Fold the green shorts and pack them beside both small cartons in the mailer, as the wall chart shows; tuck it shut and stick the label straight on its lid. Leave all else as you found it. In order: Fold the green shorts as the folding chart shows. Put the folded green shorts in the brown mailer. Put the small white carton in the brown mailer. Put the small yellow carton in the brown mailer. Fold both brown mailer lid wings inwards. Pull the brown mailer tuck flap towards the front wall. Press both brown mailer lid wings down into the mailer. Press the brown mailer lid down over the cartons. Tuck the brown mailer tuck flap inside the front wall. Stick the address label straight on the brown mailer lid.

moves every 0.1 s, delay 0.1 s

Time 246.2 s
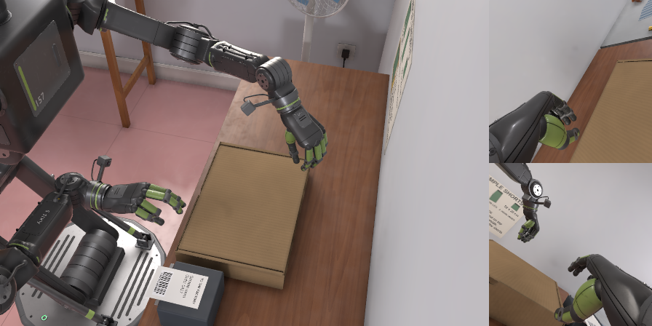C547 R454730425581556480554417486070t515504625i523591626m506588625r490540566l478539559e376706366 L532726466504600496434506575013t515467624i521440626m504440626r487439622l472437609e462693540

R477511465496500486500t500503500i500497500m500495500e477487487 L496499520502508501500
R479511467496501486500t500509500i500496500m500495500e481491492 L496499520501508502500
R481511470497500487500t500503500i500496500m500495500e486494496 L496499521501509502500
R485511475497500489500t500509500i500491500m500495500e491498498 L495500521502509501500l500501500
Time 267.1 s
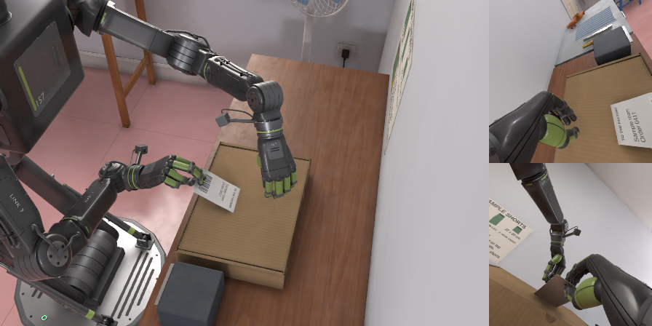C547 R471733456591533475532406491000t516543622i523555624m506555624r490543556l478542551e395726398 L512733449499600505473495596011t516466624i521440626m504440625r487440622l472438609e462694528

R502490500 L503494500
R507491499t501505498m500497499e508496499 L502494499
R513492499e511495501 L502495500
R518492498500501499500e511495502 L503495501
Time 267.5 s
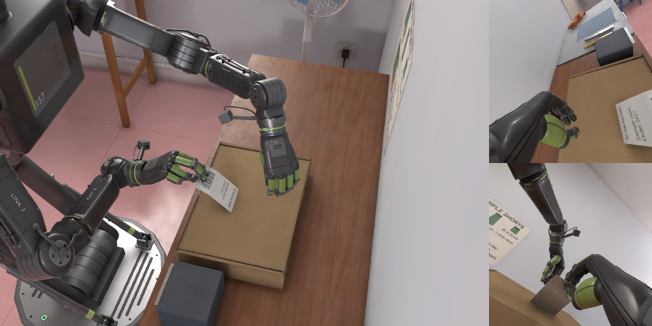C547 R474730455591533475532406491000t516543622i523554624m506555624r490543556l478542551e396725398 L514731449499600505473495596011t516466624i521440626m504440625r487440622l472438609e462693527

R521493497e511495503 L502496501
R521495497500501500500e510495503 L501496500
R518497497e509496503 L501496500
R515498498 L501497500
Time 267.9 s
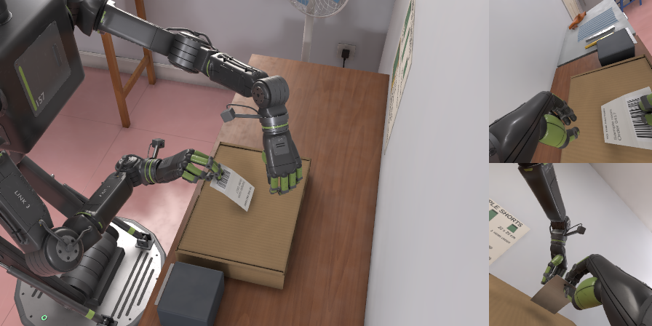C547 R484727454591533473531405491000t516543622i523554624m507555624r490543556l478542551e402722399 L515730449499600505473495596011t516466624i521440626m504440625r487440622l472438609e463691527

R514499498500501500500 L501498501
R512500498 L500497501
R510500498t501506498 L500497500
R508500499
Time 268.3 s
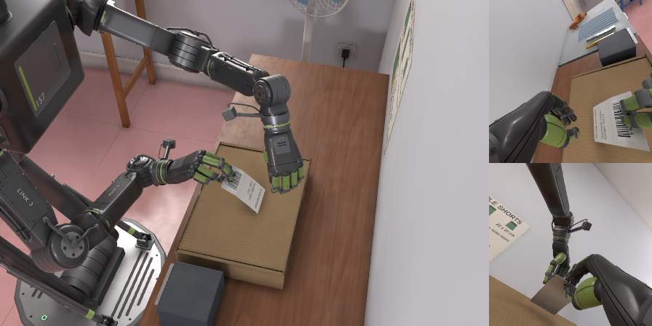C547 R490728453590533472531405490000t516543622i523554624m507555624r490543556l478542551e404721401 L516729449499600505473495596011t516466624i521440626m504440625r487440622l472438609e463690526

R507500499 L499498500
R506501499
R504501499
hold
